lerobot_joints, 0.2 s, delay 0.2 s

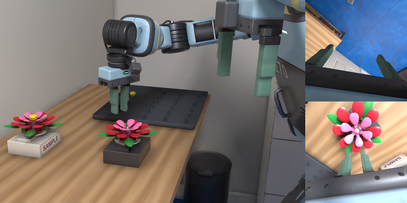R joints 98 22 -73 88 73 -101 107, 535 -96 128, 2 -2 -100, 71 71 0, 24. L joints 131 77 -72 130 -64 113 -107, 321 346 330, 1 0 -100, -25 97 0, 110. Torso joints 432. Base. Camera 475 902 470, -3 -95 -31, -100 3 2
{"right_j1.pos": 97.9, "right_j2.pos": 21.8, "right_j3.pos": -72.5, "right_j4.pos": 88.1, "right_j5.pos": 73.2, "right_j6.pos": -101.1, "right_j7.pos": 107.5, "right_grip.pos": 21, "left_j1.pos": 130.6, "left_j2.pos": 76.6, "left_j3.pos": -71.9, "left_j4.pos": 129.5, "left_j5.pos": -63.9, "left_j6.pos": 113.0, "left_j7.pos": -106.7, "left_grip.pos": 100, "t1.pos": 431.9, "forward.pos": 0.0, "left.pos": 0.0, "turn_left.pos": 0.0}

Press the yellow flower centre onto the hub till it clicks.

{"right_j1.pos": 96.4, "right_j2.pos": 35.3, "right_j3.pos": -70.3, "right_j4.pos": 95.2, "right_j5.pos": 75.4, "right_j6.pos": -100.7, "right_j7.pos": 96.4, "right_grip.pos": 24, "left_j1.pos": 130.8, "left_j2.pos": 76.5, "left_j3.pos": -71.8, "left_j4.pos": 129.5, "left_j5.pos": -63.8, "left_j6.pos": 113.1, "left_j7.pos": -106.6, "left_grip.pos": 100, "t1.pos": 431.5, "forward.pos": 0.0, "left.pos": 0.0, "turn_left.pos": 0.0}
